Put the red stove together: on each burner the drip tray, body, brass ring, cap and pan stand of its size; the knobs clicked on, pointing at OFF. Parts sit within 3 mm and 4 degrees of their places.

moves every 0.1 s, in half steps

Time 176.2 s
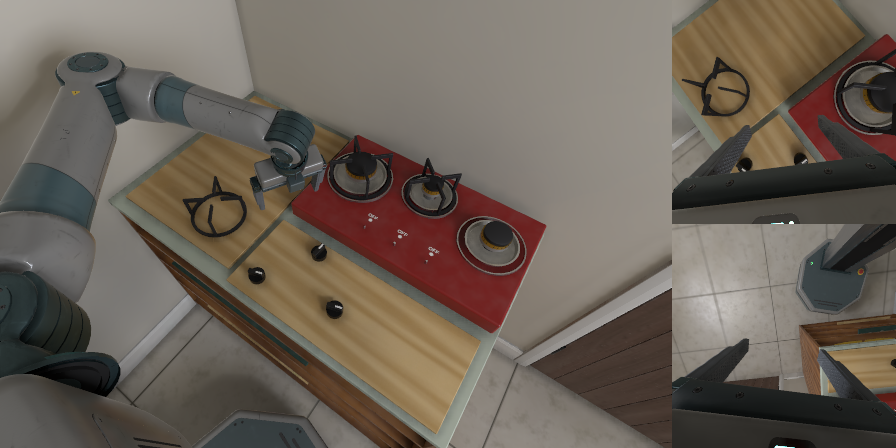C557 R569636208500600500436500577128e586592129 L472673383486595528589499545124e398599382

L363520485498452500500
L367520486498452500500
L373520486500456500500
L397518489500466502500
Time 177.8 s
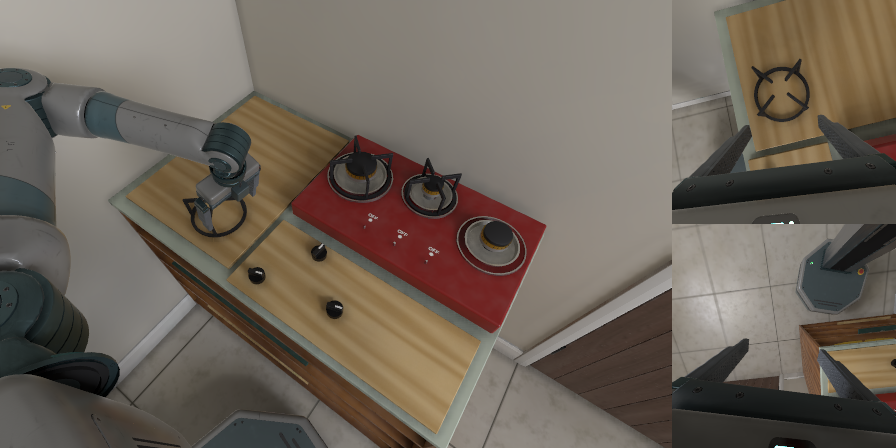C557 R569636208500600500436500577128e586592129 L439681380477595520565500576124e371600373

hold
hold
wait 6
L496508502
L491524507
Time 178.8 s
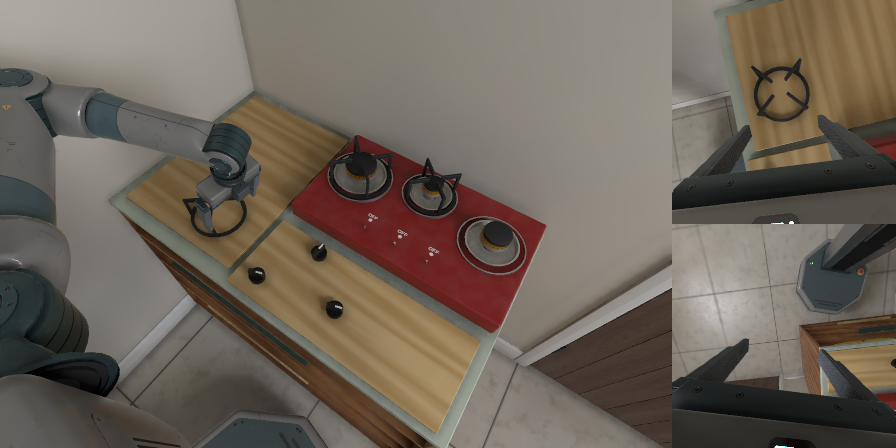C557 R569636208500600500436500577128e586592129 L439681380477595520565500576124e371600373

L482550516
L473572523
L469580525
L469576525
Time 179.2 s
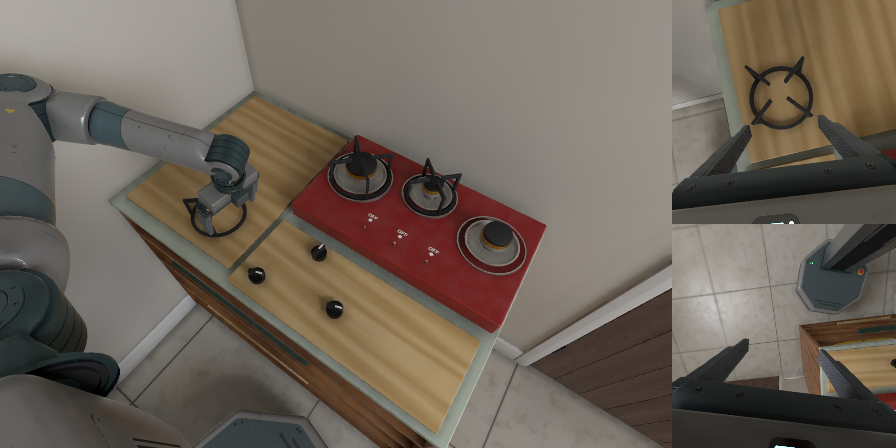C557 R569636208500600500436500577128e586592129 L435692383476595520565500576124e370602372

L476558518
L483540512
L491520505
hold
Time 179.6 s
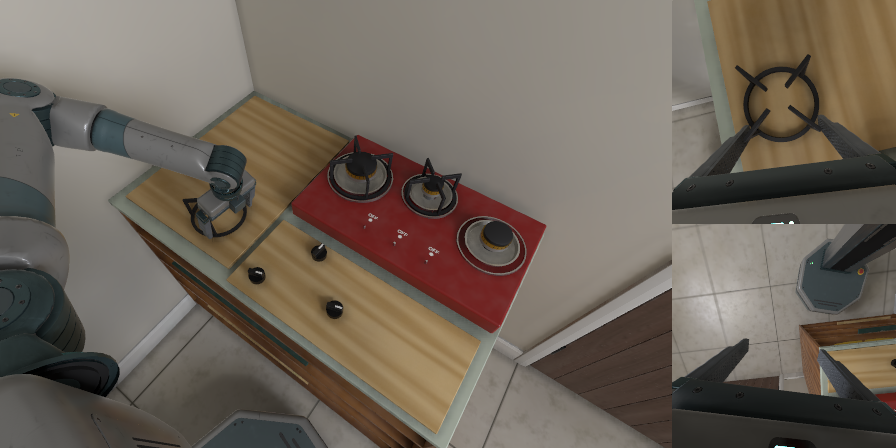C557 R569636208500600500436500577128e586592129 L432701386477595520565500576124e369604372

L498500500
hold
L498498500500500500473
hold
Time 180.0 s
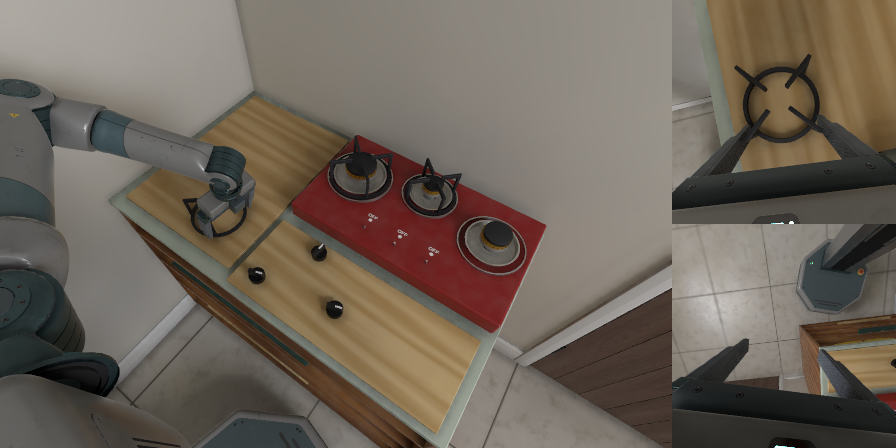C557 R569636208500600500436500577128e586592129 L432701386477595520565500576110e369604372

hold
hold
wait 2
L500482498500502500500
L504462498500504500500
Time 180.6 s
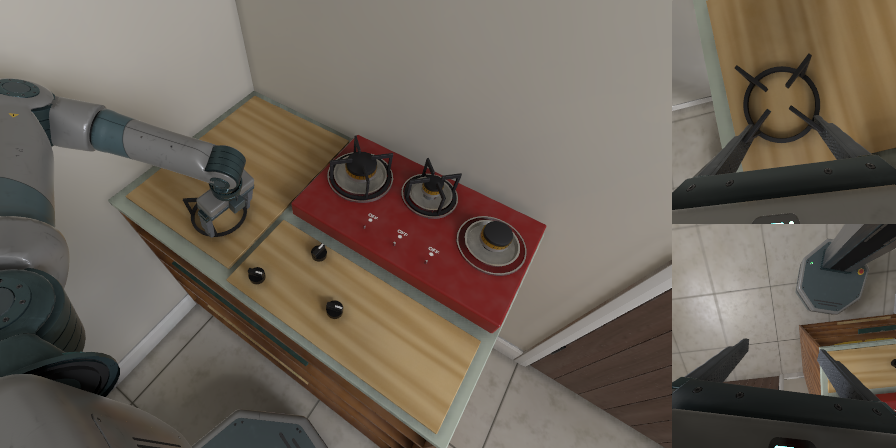C557 R569636208500600500436500577128e586592129 L432701386477595520565500576110e369604372

L514428498502512500500
L527400493502522502500
L548386487502528502500
L568388483500530502500e540478522
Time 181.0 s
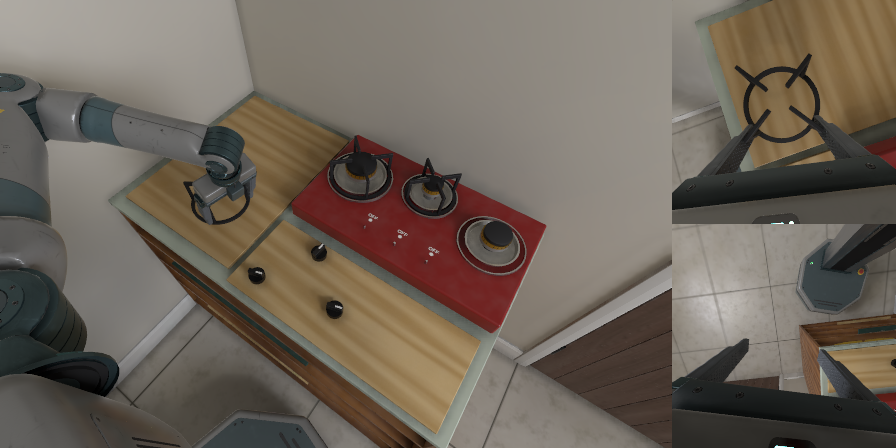C557 R569636208500600500436500577128e586592129 L437684385480595523574500567110e368601371

L591402480500532500500
L605416477502532500500
L617432474502532500500
L624446471502532500500
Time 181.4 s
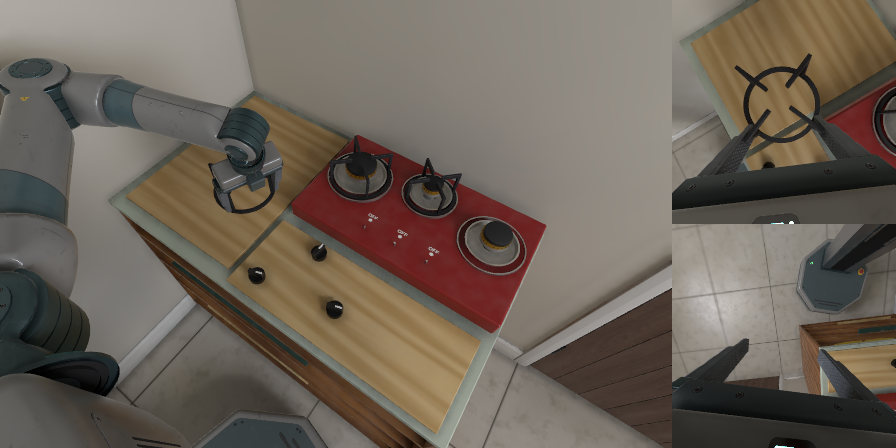C557 R569636208500600499436500577128e586592129 L456670382484595526586500551110e381598377

L628458470500532500500
L630466470500532500500e630488530
L632474468502532500500e632486524
L634478468502532500500
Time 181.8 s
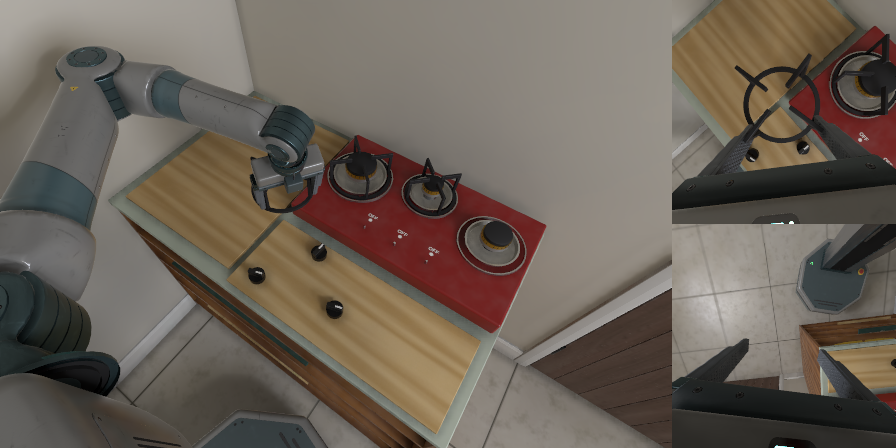C557 R569636208500600499436500577128e586592129 L479665377489595528594501534110e402597383

L634482468502532498500
L634482468502532498500
L632482468502532498500
L632482468502532498500
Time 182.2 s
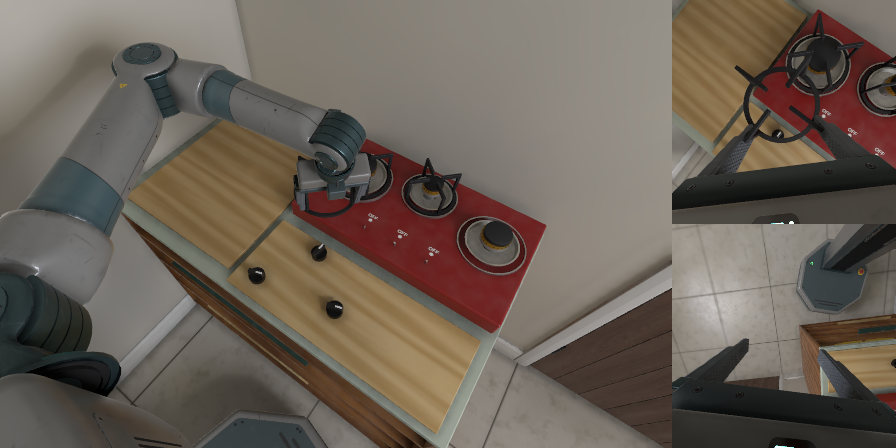C557 R569636208500600499436500577128e586592129 L502663372495595530599501515110e424596384

L634484468500532498500
L634484468500532498500e617492478
L632484468502532498500e616486472
L632482468502532498500
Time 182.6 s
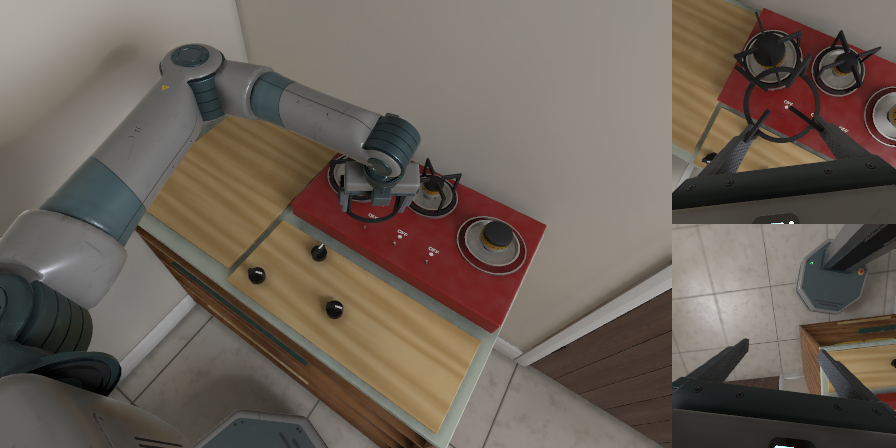C557 R569637208500600500436500577128e586592129 L526661366501595530600501496110e445594381

L632482468502532498500
L634480468502532498500
L632482468502532498500
L632484468502532498500
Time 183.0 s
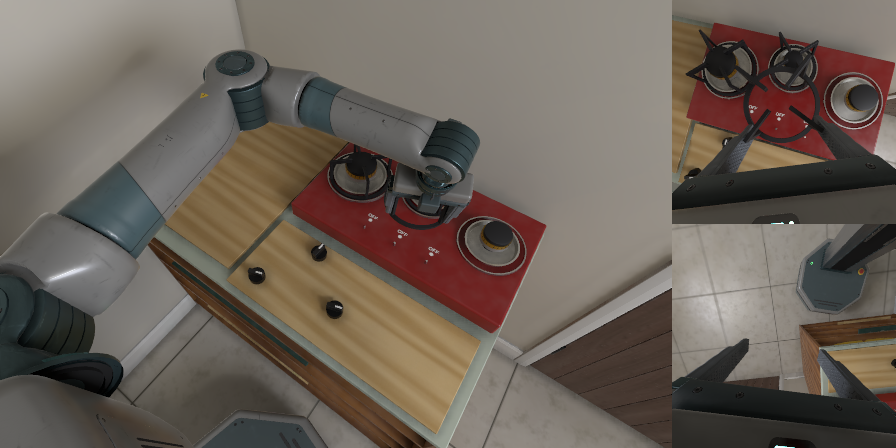C557 R569636208500600500436500577128e586593129 L549659361506595529597501477110e464593374

L632486470502532498500
L632490470502532496500
L632498470502532496500e596502434
L630510470502532496500e592508429
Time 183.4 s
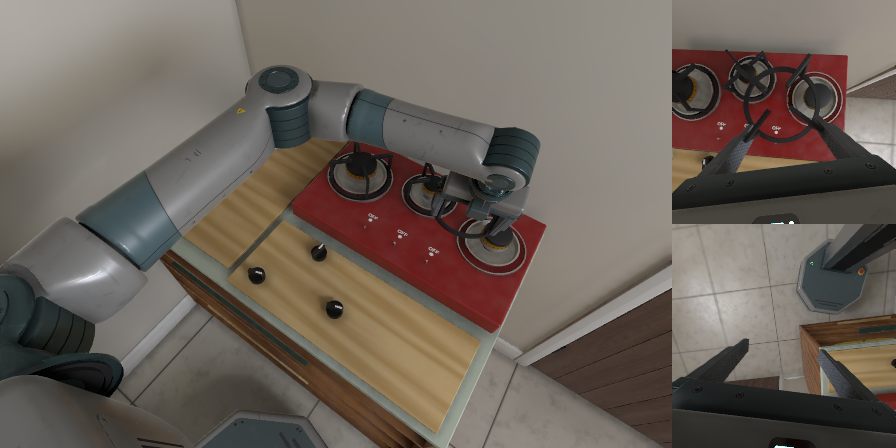C557 R569636208500600500436500577128e586593129 L573658355512596527591501458110e481593364

L620528473502532496500e586516429
L603546477502530496500
L570550485502522498500
L537544492502514498500
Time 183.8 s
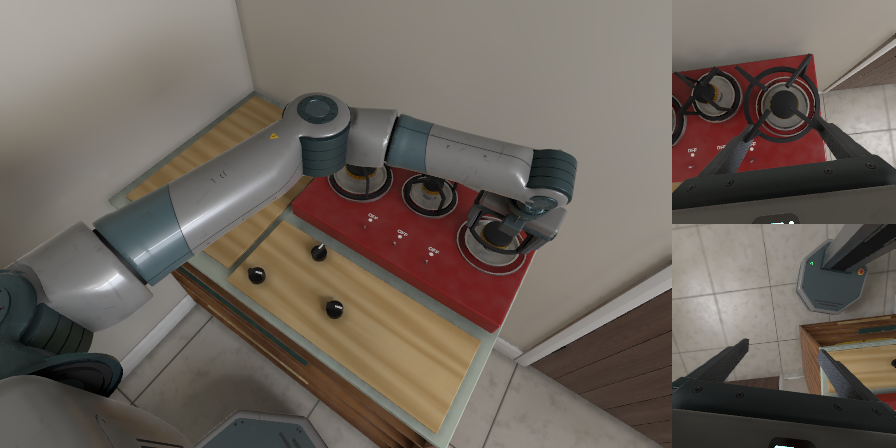C557 R569637208500600500436500577128e586592129 L590666351516596525583501444110e494596353

L512530499
L500516502
L496506502
hold
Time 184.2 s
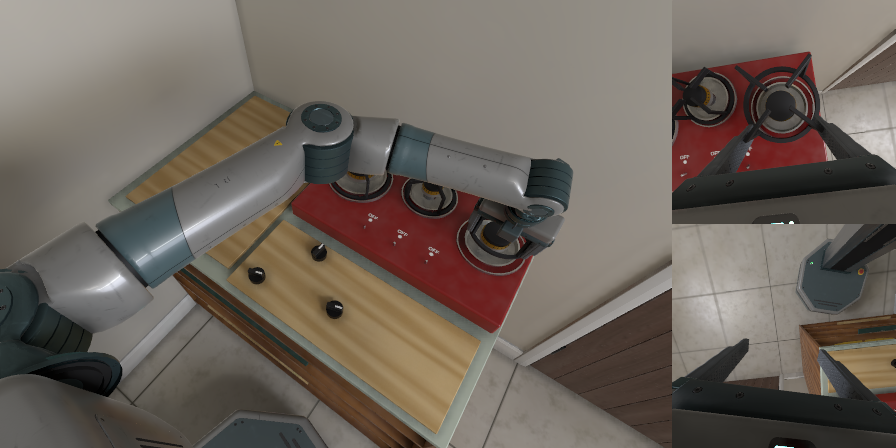C557 R569636208500600500436500577128e586592129 L591670351517595525582500442110e495599351

hold
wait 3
L498494502502500498500
L498496502
L496510500
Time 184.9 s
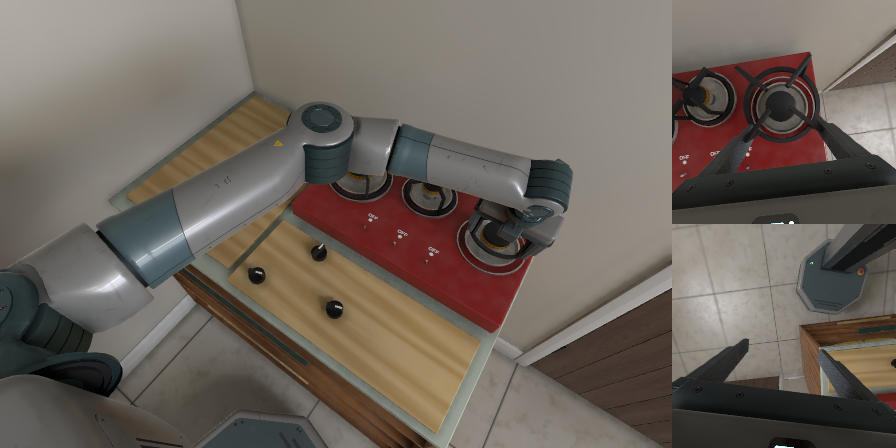C557 R569637208500600500436500577128e586592129 L591670351517595525582501442110e495599351

L494526499
L494552499502500498500
L496568502
L496566502
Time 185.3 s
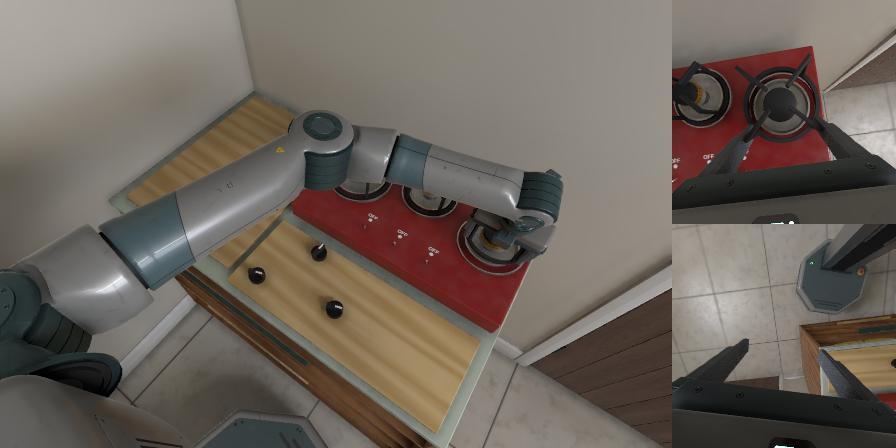C557 R569637208500600500436500577128e586592129 L591678351517595526582501442110e495604351

L496548500502502498500
L496528500
L496514500
hold
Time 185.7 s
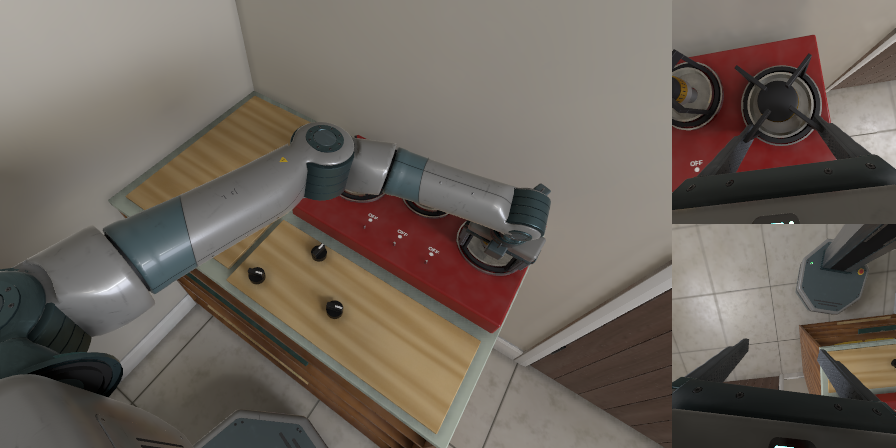C557 R569637208500600500436500577128e586592129 L591685351518595526581501442110e495609351

hold
hold
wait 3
L494494501
hold
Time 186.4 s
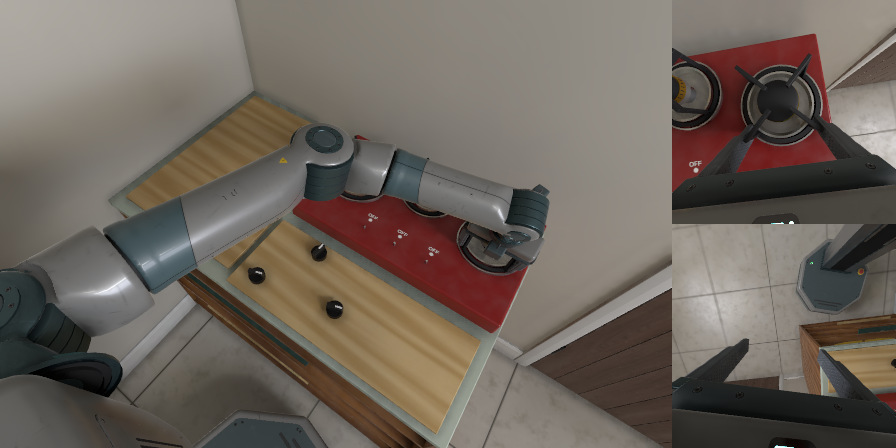C557 R569637208500600500436500577128e586592129 L590686351518595526581501442110e495609351

hold
hold
hold
L498498500500500500514
hold
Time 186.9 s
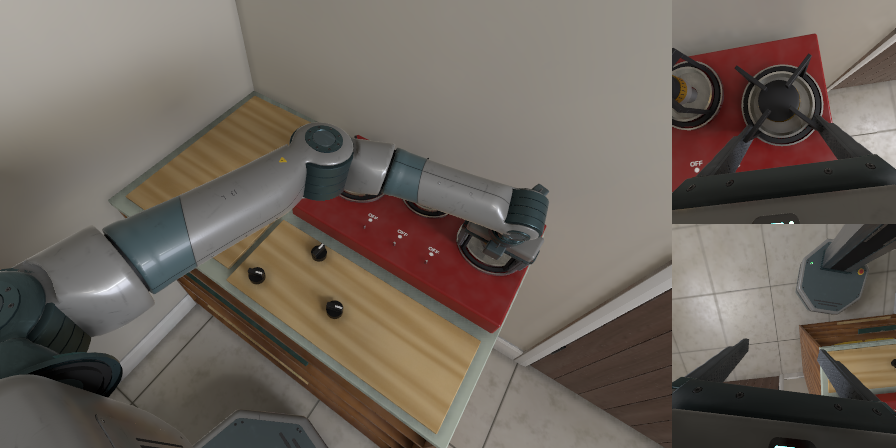C557 R569637208500600500436500577128e586592129 L590686352518595526581501442124e495609351

hold
hold
L496490502
L496474502
L498448502
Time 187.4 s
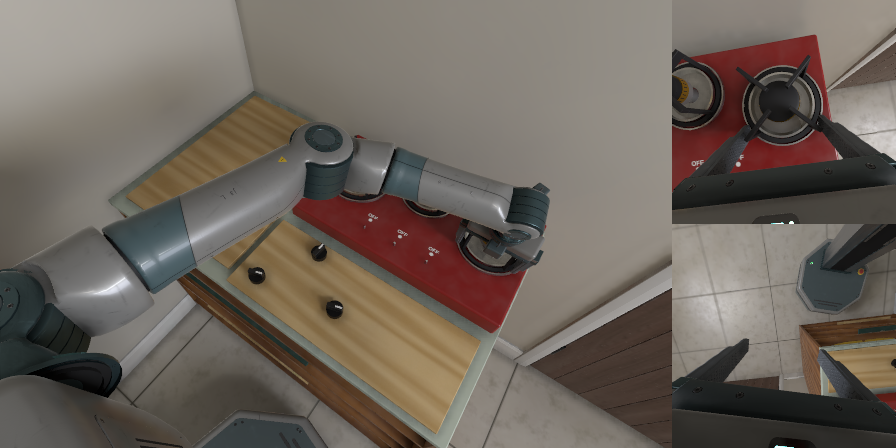C557 R569637208500600500436500577128e586592129 L590684352518595526581501442124e495608351

L498420500e504452502
L496410498500498500500
L490420497500494500500
L473440493496482502500
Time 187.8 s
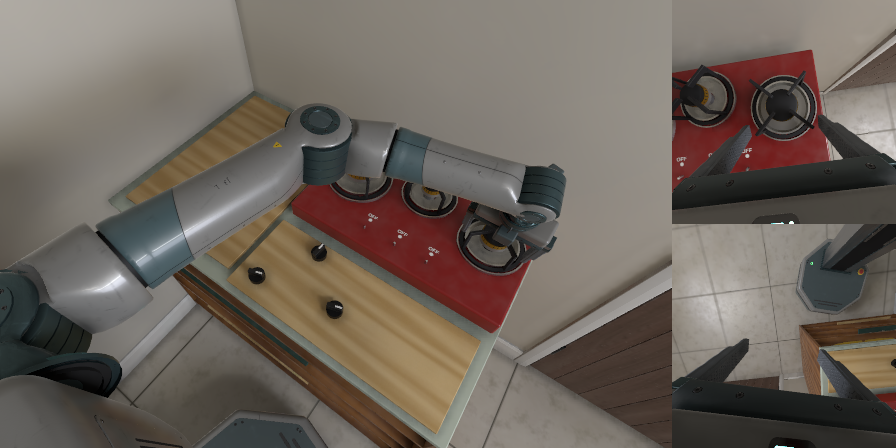C557 R569637208500600500436500577128e586592129 L590671351518595526582501443124e495600352

L443454488494466503500
L412472480492448503500
L384492471489434505500
L369512466488426503460e451512543
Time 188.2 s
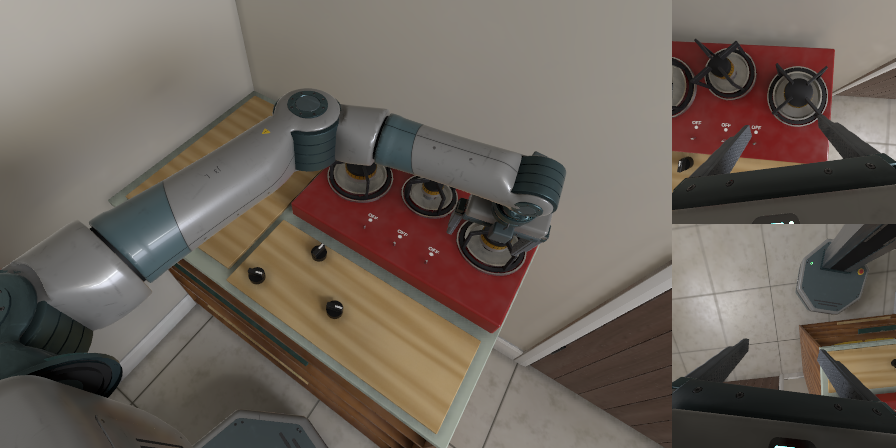C557 R569637208500600500436500577128e586592129 L578665348510596526594500466124e490597357

L363528461488424503460
L363536461486422502460
L366542459486422502460
L367542462486422500460
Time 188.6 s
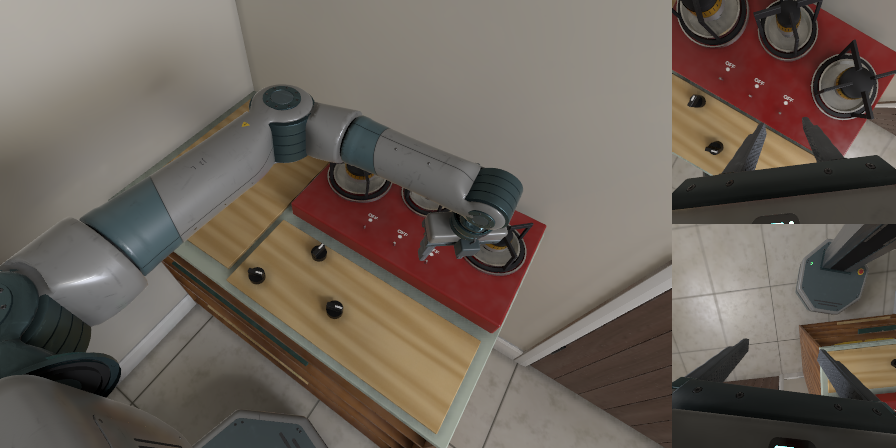C557 R569637208500600500436500577128e586592129 L555671342499598520599499511052e479602365

L368544460486422499472
L368542460486422497500e415548543
L370542460487422495500e411544541
L372544460489422493500
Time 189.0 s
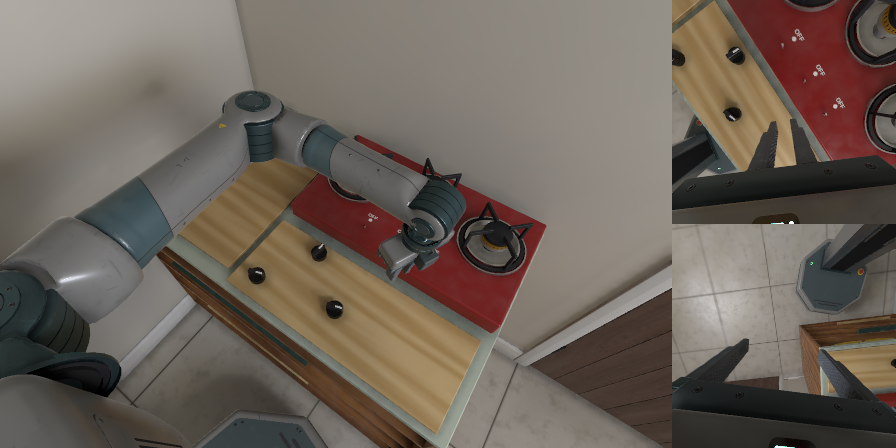C557 R569637208500600500436500577128e586592129 L533678335495599511584499554024e464610373

L372544460489422493500
L376542460489424493500
L379540463491426491500
L397538469493436493500
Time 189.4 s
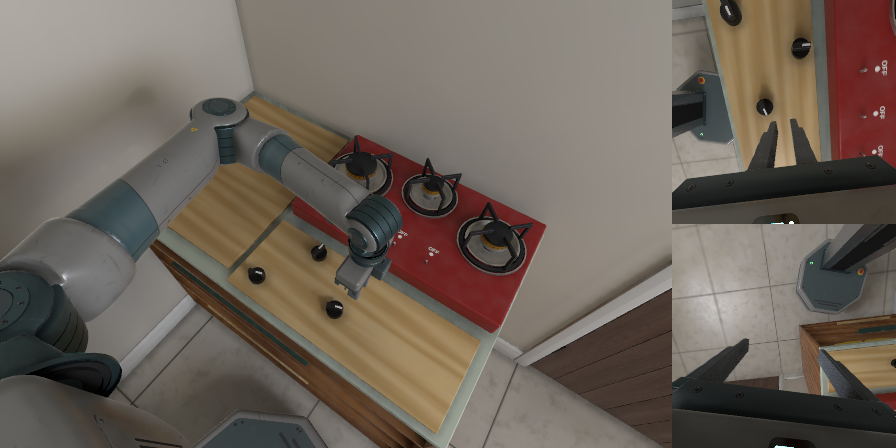C557 R569636208500600500436500577128e586593129 L512685328497600503551499586024e447618378

L424532476495454493500
L453526485496474498500
L477520493498488500500
L488514497
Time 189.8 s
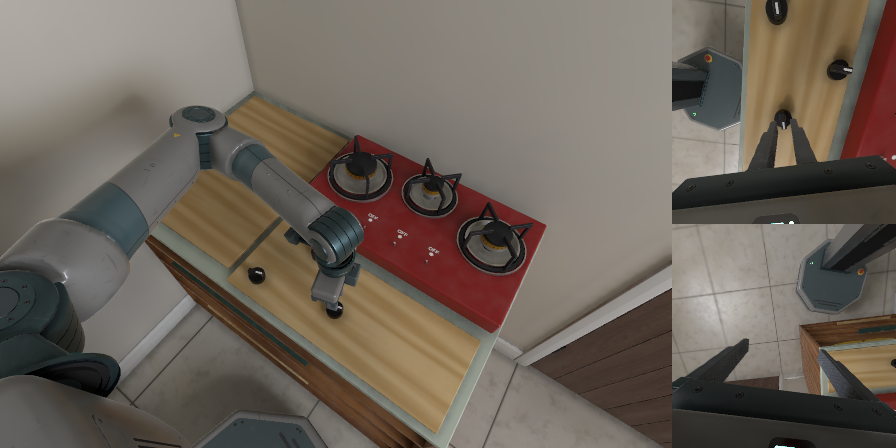C557 R569636208500600500436500577128e586593129 L502691325500600500532500595024e437623379

hold
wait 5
L498500498
hold
hold
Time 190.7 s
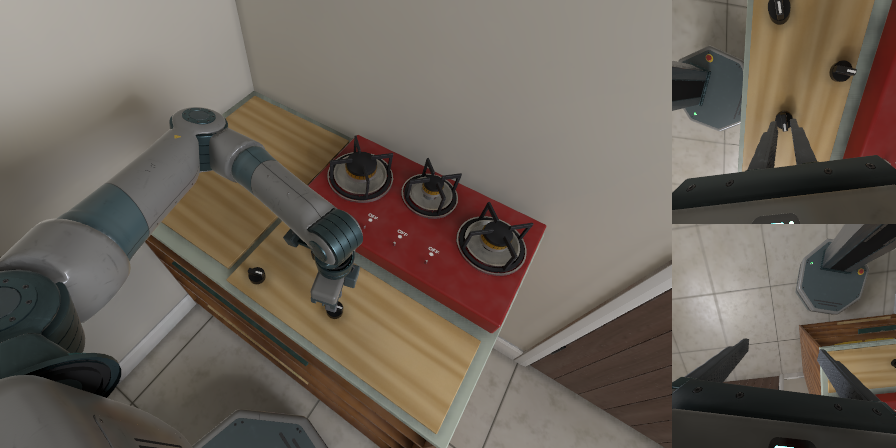C557 R569636208500600500436500577128e586593129 L502692325499600500532500595024e437623379

hold
L502508500
L504518498500502498500
L504534498
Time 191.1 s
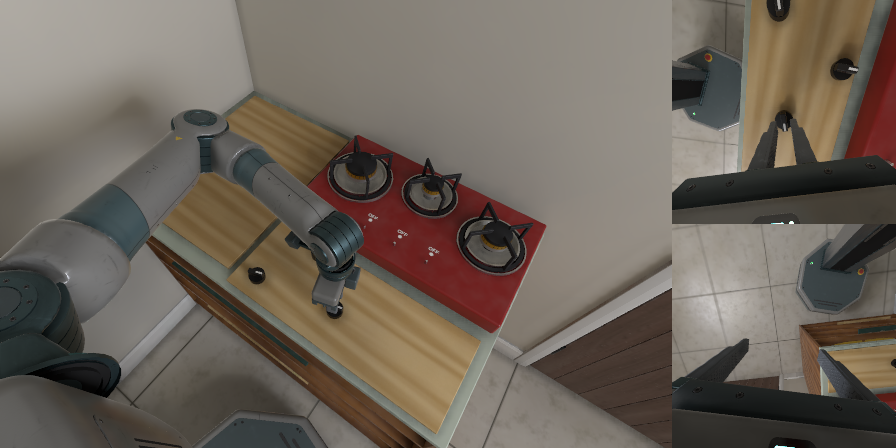C557 R569636208500600500436500577128e586593129 L503694325500600500532500595024e437624379

L500542498
L498542500
L498532500
L498518500
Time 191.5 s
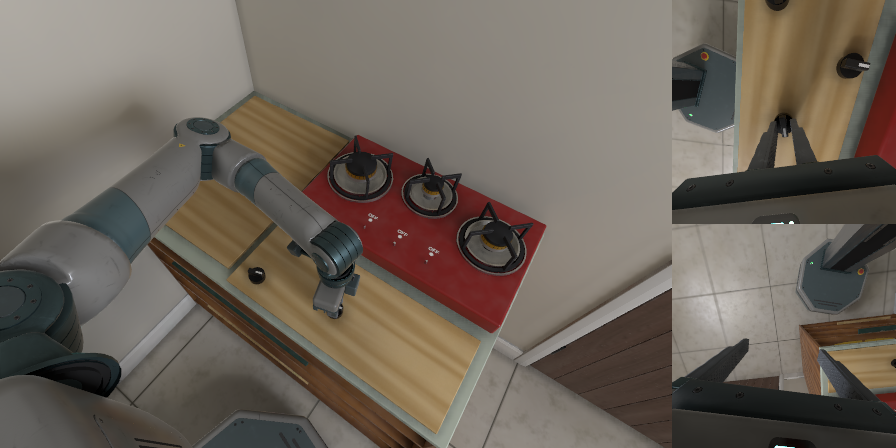C557 R569636208500600500436500577128e586593129 L503700324500600500532500595024e437628377

hold
hold
hold
L498498500500500500476
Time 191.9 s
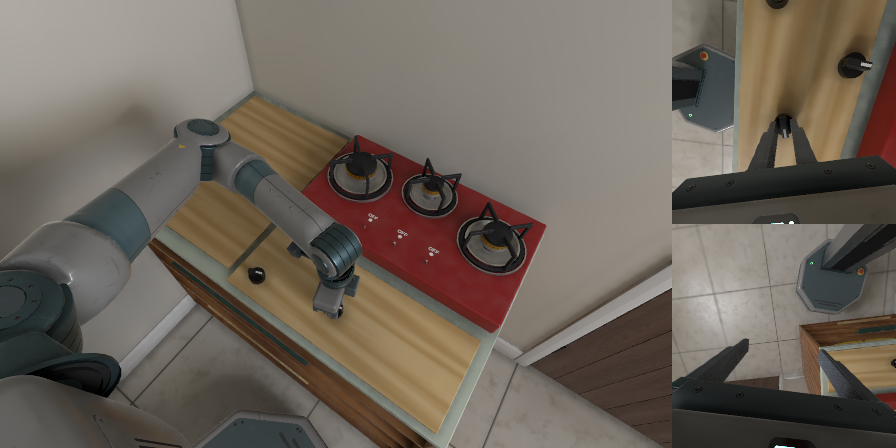C557 R569636208500600500436500577128e586593129 L503701324500600500533500595022e437629377

hold
hold
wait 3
L500490502
L502480504500496500500
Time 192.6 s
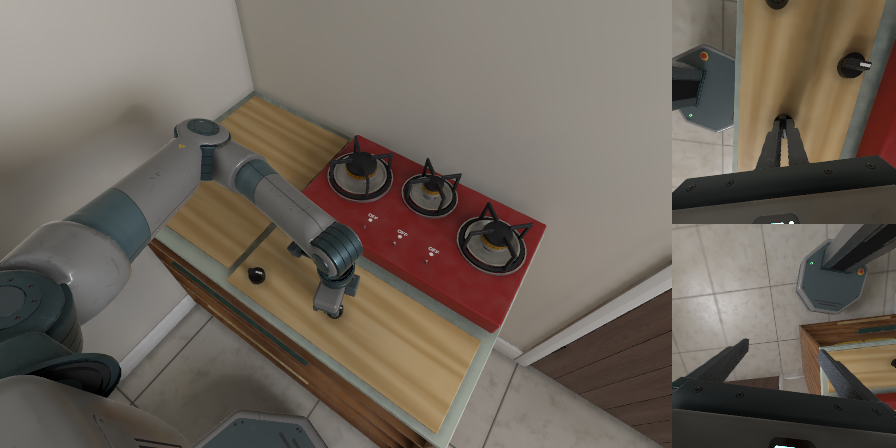C557 R569636208500600500436500577128e586593129 L503701324500600500533500595011e437629377

L509466511500484500500
L518456520500470500500e510474505
L538446538500450500500e515468506
L554440556500434500500e522466504
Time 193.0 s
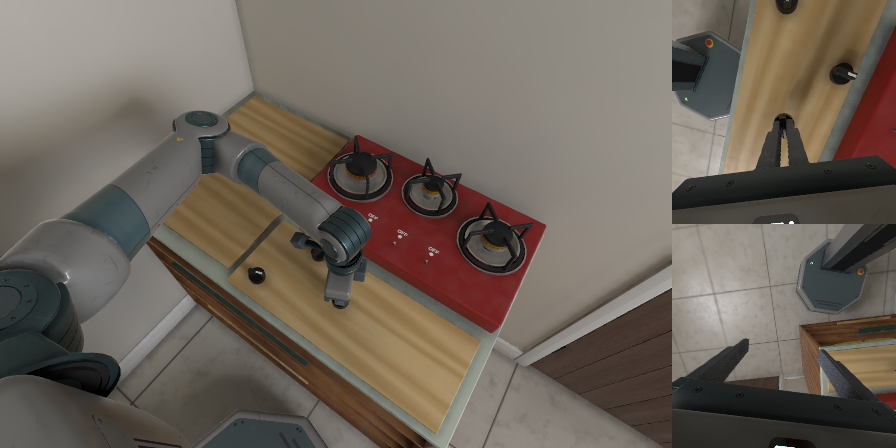C557 R569636208500600500436500577128e586592129 L507693329500600500513500599011e438625378

L567440570500424500500e526470503
L574444576502418500500e532474499
L578448581502418498500e539476496
L580452581502418498500e541478494
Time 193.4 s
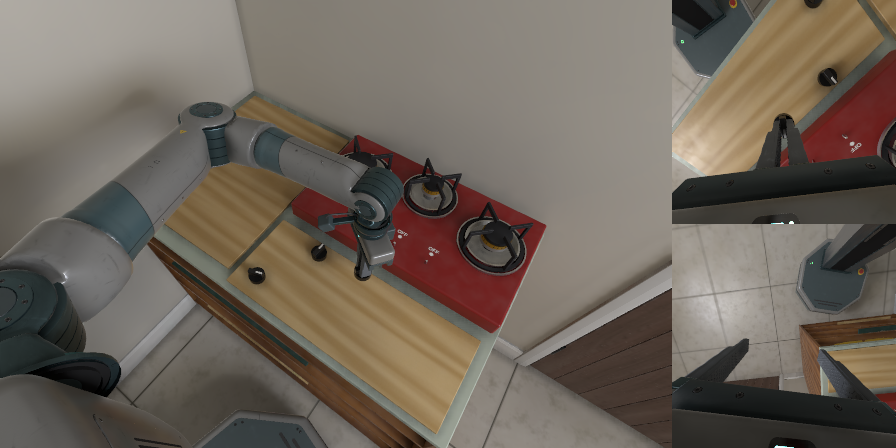C557 R569636208500600500436500577128e586592129 L520684342499600500465500594011e443620378

L580454581502418498500e545478493
L578458581502420498500e549480489
L569472572502428498500e545486489
L558486561502442498500
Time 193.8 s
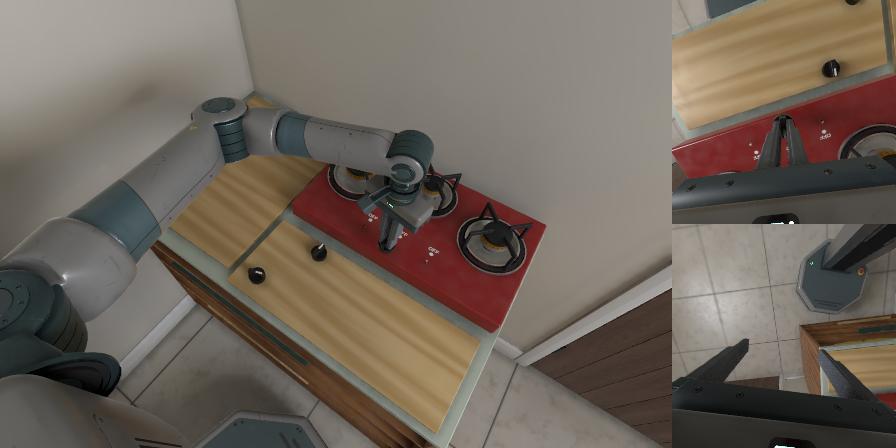C557 R569637208500600500436500577128e586592129 L534677356499600500427500568011e451616377

L538502540502462498500
L520510524502480498500
L507514511500492498500
L502512504
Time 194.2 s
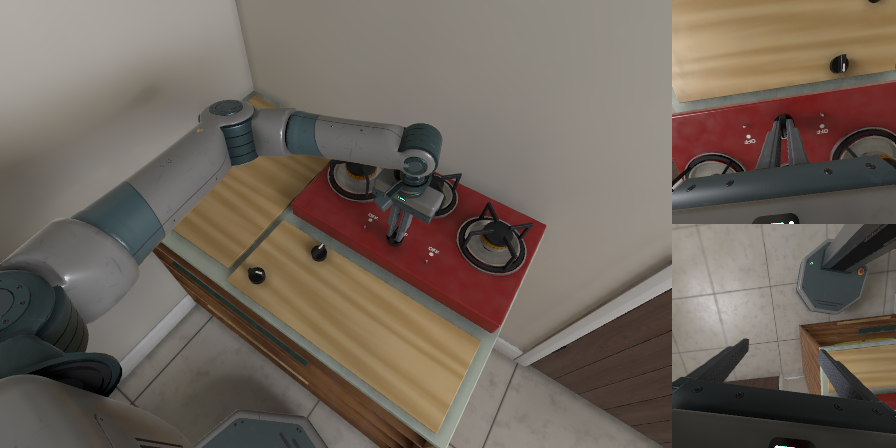C557 R569636208500600500436500577128e586592129 L538679360500600500418500558011e454617376

hold
hold
hold
hold
L500502500498500502500
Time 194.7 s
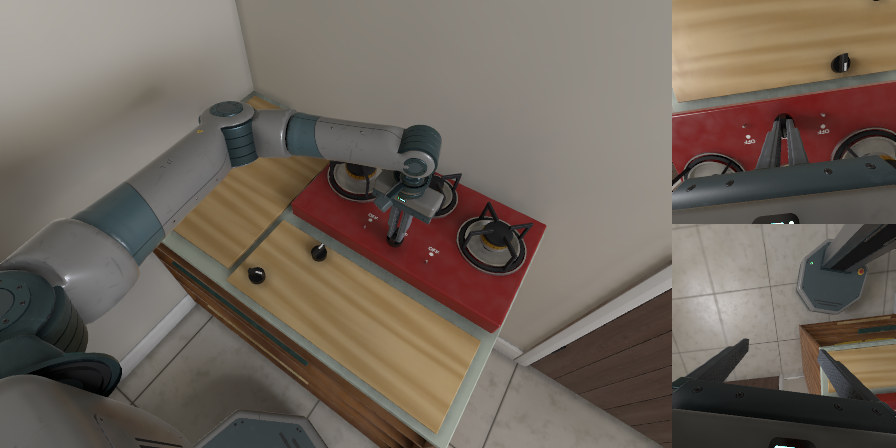C557 R569636208500600500436500577128e586592129 L538680360500600500418500558011e454617376

L502506500496500504500
L502514500
L500520502
L498524502
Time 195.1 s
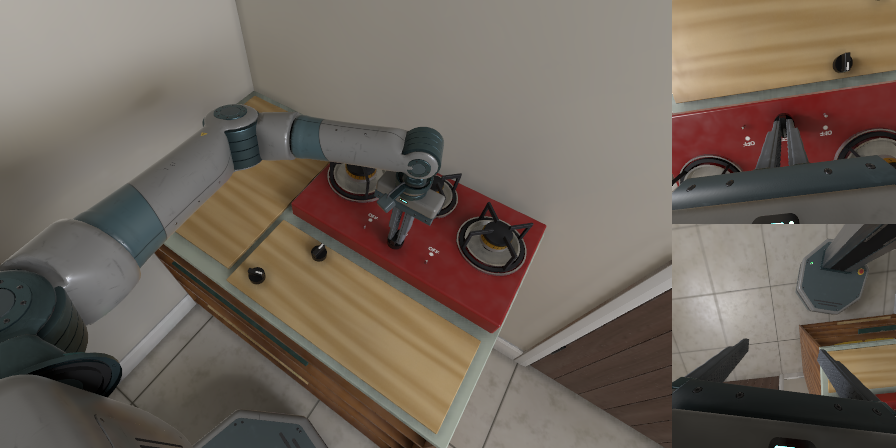C557 R569637208500600500436500577128e586593129 L538683360498600498418500558011e455618375

L496524502
L498524502
L498518500
hold
